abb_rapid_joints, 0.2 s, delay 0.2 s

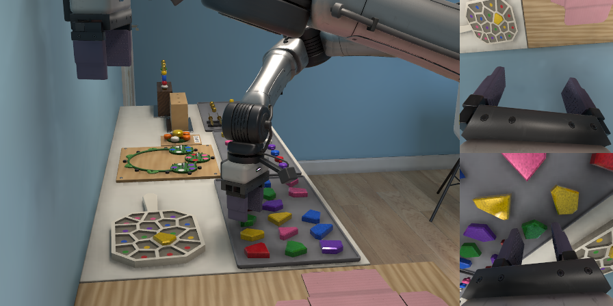R joints 86 39 -111 112 -102 70 -81, 453 -161 886, 0 0 -100, 40 92 0, 48. L joints 111 21 -97 70 108 -97 48, 614 120 1211, 0 0 -100, 0 100 0, 94. Torso joints 431. Base. Camera 333 907 1345, 13 -94 -31, -99 -14 0
T_ROB_R: MoveAbsJ [86.3,39.1,-111.0,112.1,-102.1,69.5,-80.7], vmax, fine, tool0;
T_ROB_R: g_MoveTo 47.6;
T_ROB_L: MoveAbsJ [111.1,21.1,-97.5,69.5,108.3,-97.1,48.2], vmax, fine, tool0;
T_ROB_L: g_MoveTo 94.0;
Set_torso [430.7];
Set_base [0.0,0.0,0.0];

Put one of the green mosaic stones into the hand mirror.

T_ROB_R: MoveAbsJ [85.6,38.8,-111.4,111.7,-103.1,69.4,-79.9], vmax, fine, tool0;
Set_base [0.1,-0.2,0.0];
